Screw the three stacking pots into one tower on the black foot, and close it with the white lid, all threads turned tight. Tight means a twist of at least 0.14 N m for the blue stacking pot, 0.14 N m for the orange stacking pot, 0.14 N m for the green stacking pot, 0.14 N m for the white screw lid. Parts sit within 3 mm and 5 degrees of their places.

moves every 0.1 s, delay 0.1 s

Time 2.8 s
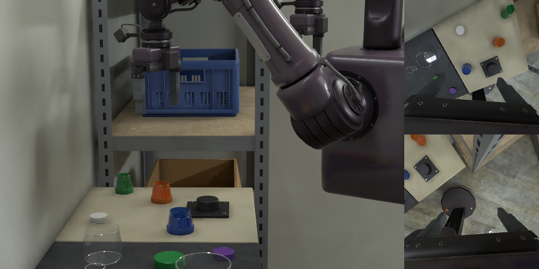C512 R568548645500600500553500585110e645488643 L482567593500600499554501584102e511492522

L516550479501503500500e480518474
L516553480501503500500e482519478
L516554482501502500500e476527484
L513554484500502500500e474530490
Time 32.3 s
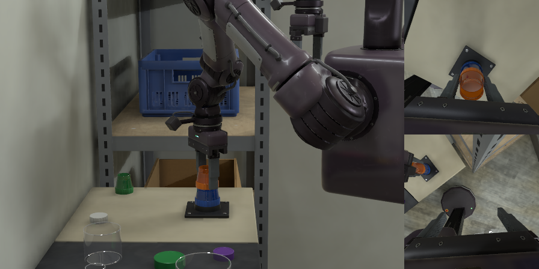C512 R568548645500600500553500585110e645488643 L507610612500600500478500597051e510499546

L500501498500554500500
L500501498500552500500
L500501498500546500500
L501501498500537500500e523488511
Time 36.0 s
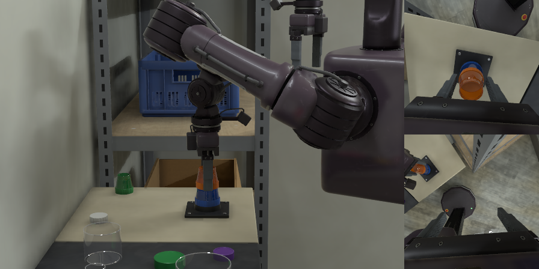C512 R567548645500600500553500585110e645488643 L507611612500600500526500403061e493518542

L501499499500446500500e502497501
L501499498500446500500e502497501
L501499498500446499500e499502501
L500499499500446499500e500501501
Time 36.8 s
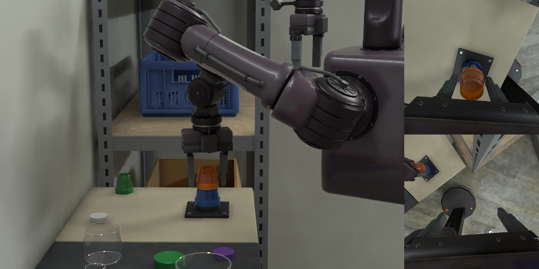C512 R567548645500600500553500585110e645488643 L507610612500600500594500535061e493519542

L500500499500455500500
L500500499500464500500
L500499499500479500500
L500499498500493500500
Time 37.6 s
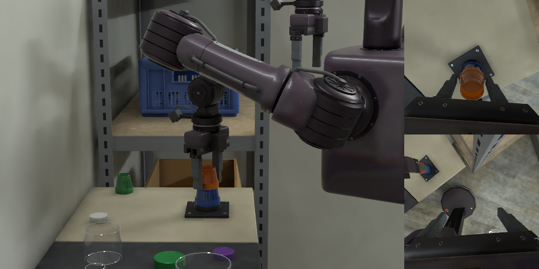C512 R567548645500600500553500585110e645488643 L507610612500600500562500578061e492522542

hold
hold
hold
hold
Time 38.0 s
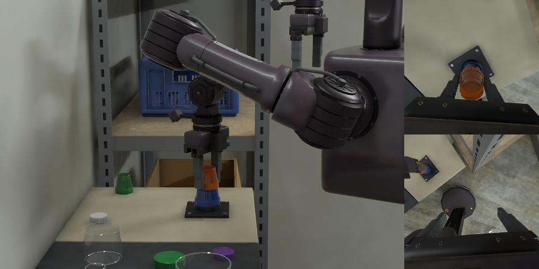C512 R567548645500600500553500585110e645488643 L507610612500600500562500578051e492522542

hold
L500500498501514500500
L500500498501530500500e504493500
L500500498500542500500
L500500499500549500500
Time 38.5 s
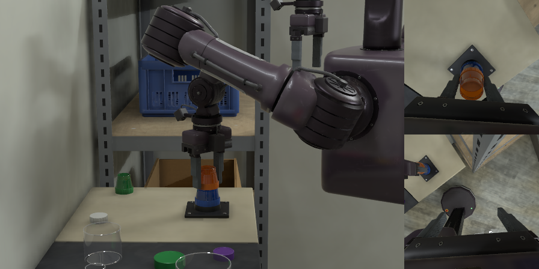C512 R568548645500600500553500585110e645488643 L507610612500600500588500548051e493519542

L501500499500551500500e506489502
L501500499500552500500
L501500499500553500500e507488501
L501500498500553500500
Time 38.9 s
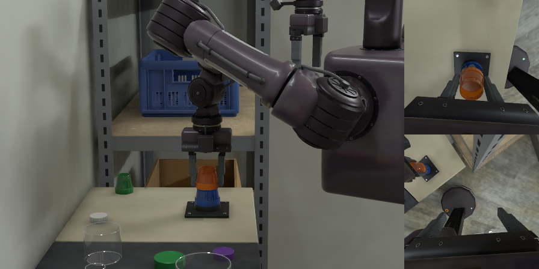C512 R567548645500600500553500585110e645488643 L507610612500600500596500471051e496514542

L501500498500552500500e509488502
L501500498500552500500
L501500498500553500500
L501500498500553500500e510488504
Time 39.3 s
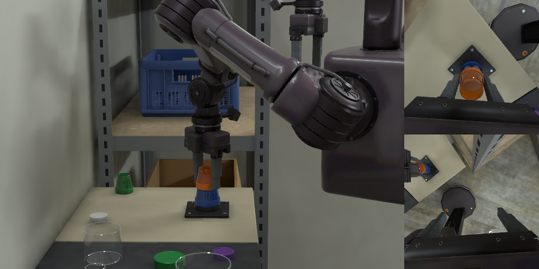C512 R567548645500600500553500585110e645488643 L507611612500600500545500411051e500509543

L501500498500553500500
L501500498500552500500
L501500498500552500500e513489505
L501500498500552500500
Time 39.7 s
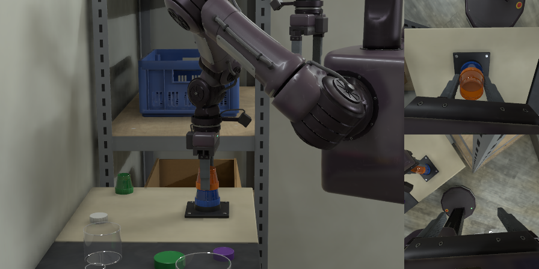C512 R567548645500600500553500585110e645488643 L507611612500600500467500406051e505503544

L501500498500552500500
L501500498500553500500
L501500498500553500500e504497503
L501500497500552500500e499502502
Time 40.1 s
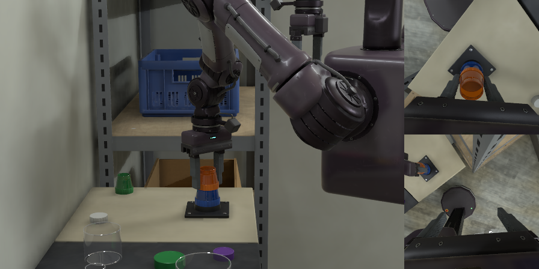C512 R568548646500600500553500585110e645488643 L507611612500600500409500459051e509500545

L501500497500552500500e498503501
L501500497500552500500e501501502
L501500497500552500500e499501502
L501500497500553500500e500501502
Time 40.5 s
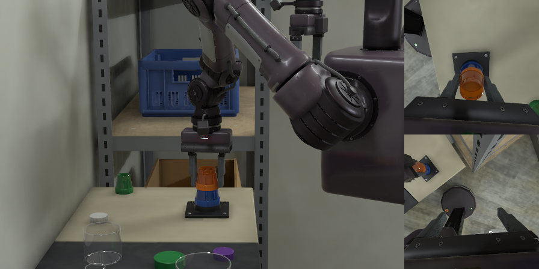C512 R567548646500600500553500585110e645488643 L507611612500600500407500537051e509500545

L501500497500553500500e500501502
L500500498500552500500e499502502
L500500498500552500500e501500502
L500500498500552500500e500501501
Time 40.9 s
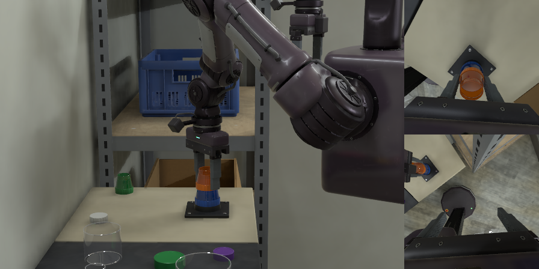C512 R568548645500600500553500585110e645488643 L507611612500600500463500593051e509500546

L500500498500552500500
L500500498500551500500
L500500498500548500500
L500500498500543500500
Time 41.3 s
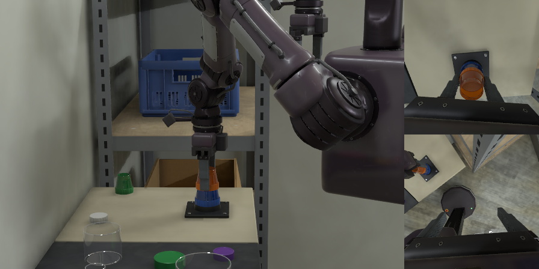C512 R568548645500600500553500585110e645488643 L507611612500600500538500592051e513497547

L500500498500532500500e515492507
L500500498501520500500e523489510
L501500498500511500500
hold
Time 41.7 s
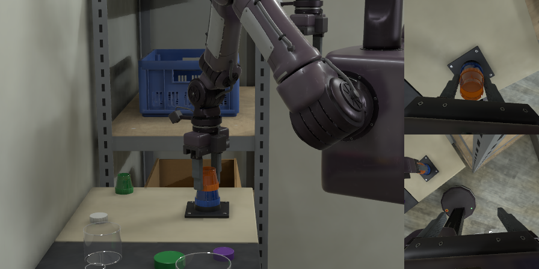C512 R568548646500600500553500585110e645488643 L507611612500600500566500575051e521493550

hold
L501500498500502500521
hold
hold
hold
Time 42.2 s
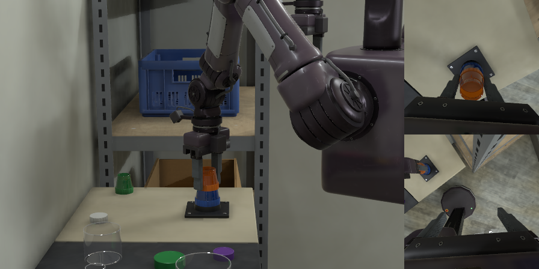C512 R567548645500600500553500585110e645488643 L507611612500600500566500575053e521493550

hold
hold
L500499499500498500496
L500495499501488500500
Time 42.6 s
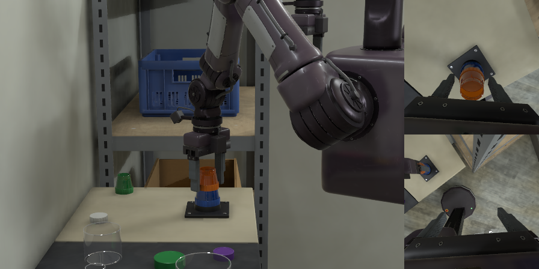C512 R567548645500600500553500585110e645488643 L507611612500600500567500574072e521493550

L500491499501475501500
L500484499501460502500
L500478499501449503500
L496475500500445503500e489504491
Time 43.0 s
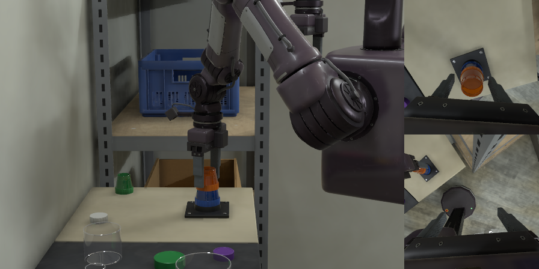C512 R567548645500600500553500585110e645488643 L507606612498600501526500597072e518492545

L492476503499444503500e489506498
L487481507499443503500
L483486510498444503500
L481491512497444503500
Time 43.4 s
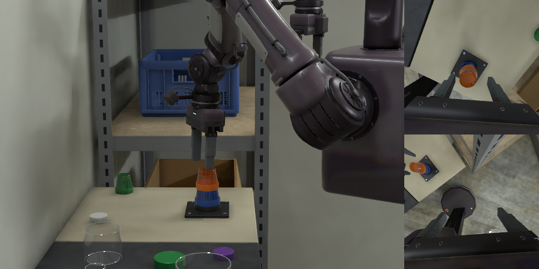C512 R567548645500600500553500585110e645488644 L502597614494600496443500582068e514496547

L480495512497444502500
L480499512497444502500
L480501512497444501500
L481502513497444500500e499525527
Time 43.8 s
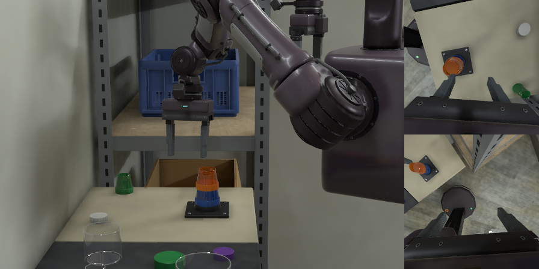C512 R567548645500600500553500585110e645488643 L493595621500599487400501509068e512505558

L481503513497444500500
L481504514497444499500e501527525
L481505514498444498500e501525522
L481505515498445498500e498524515
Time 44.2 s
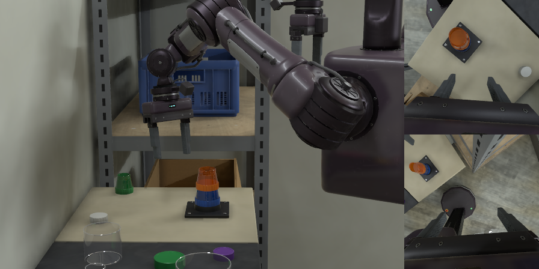C512 R567548646500600500553500585110e645488643 L484597627513598487430501429068e512516568

L482505515499445498500e494523509
L481506515499444498500e489522503
L480507515500444497500e486521498
L479507516501444497500e484521495
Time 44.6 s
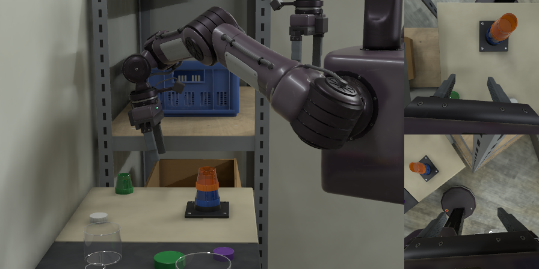C512 R567548645500600500553500585110e645488643 L476600635523597501508499400068e508525570

L479508517502443498500e483520492
L479508516502443498500e482521490
L478509515503443498500e483522489
L477510514503444499500e485519488
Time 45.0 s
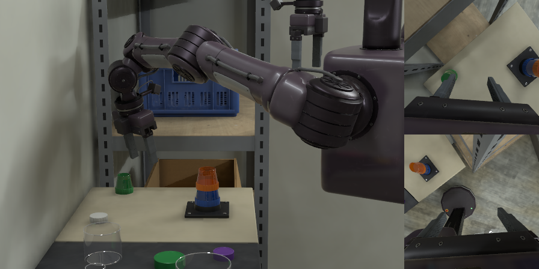C512 R567548645500600500553500585110e645488643 L466604643516596522581500442068e500534565

L477510513503444499500
L479509511504443500500
L482509508504445501500
L488507504503456501500
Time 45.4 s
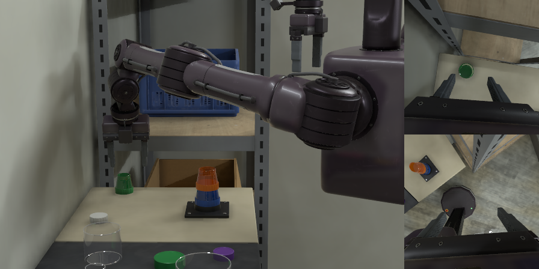C512 R567548645500600500553500585110e645488643 L456608649493595531597500525068e496541562

L494505501502468501500
L498502500501483501500
L501501499500495501500
hold
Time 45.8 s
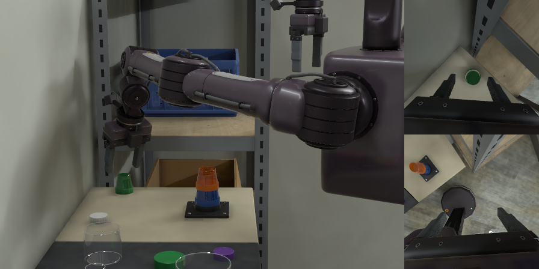C512 R567548646500600500553500585110e645488643 L453611650480594527579500561068e497543564

hold
L501504499
L502511500
L502518500
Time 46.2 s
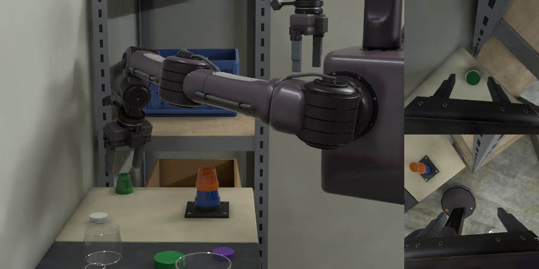C512 R567548645500600500553500585110e645488643 L453612651479594527580500561068e497544564

L502522499
L502521499
L501517498
L501512498
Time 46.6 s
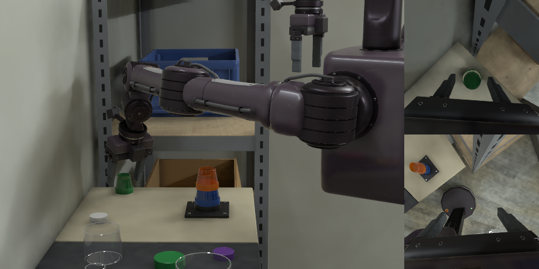C512 R567548645500600500553500585110e645488643 L454621651479594527580500561068e497549564

L500507498
hold
hold
L501499499500500500467
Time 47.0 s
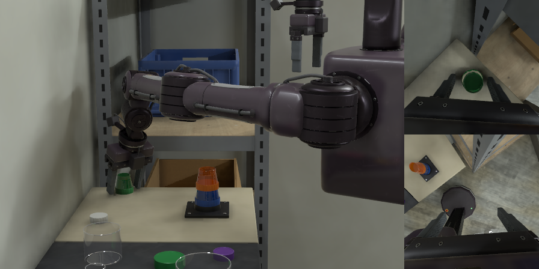C512 R567548645500600500553500585110e645488643 L454624651479594527580500561068e497550564

hold
L501499498
hold
hold
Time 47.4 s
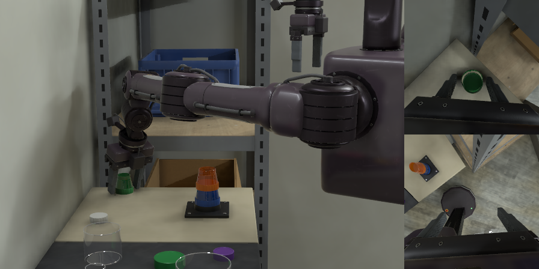C512 R567548645500600500553500585110e645488643 L454624651479594527580500561048e497550564

hold
hold
hold
L503492497e498493497
L508484494
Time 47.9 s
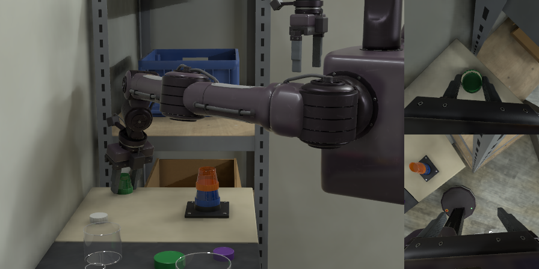C512 R567548646500600500553500585110e645488643 L454623651479594527580500561044e496549563

L517477485
L528472478
L534472473
L537474471e488485470
